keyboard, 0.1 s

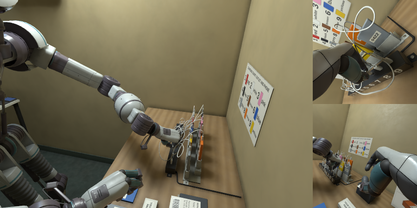R -68 494 403, 44 70 56, 74 -64 22, 9, tips 24 37 133, 26 79 135, 8 54 93. L 104 627 780, 21 86 46, -98 20 8, 0, tips 20 -43 153, 25 -66 155, 8 -56 79. Base. Camera 718, 1 44 90, 100 -2 0

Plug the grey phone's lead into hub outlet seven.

R> x1 L> d1 f1 w1 q1
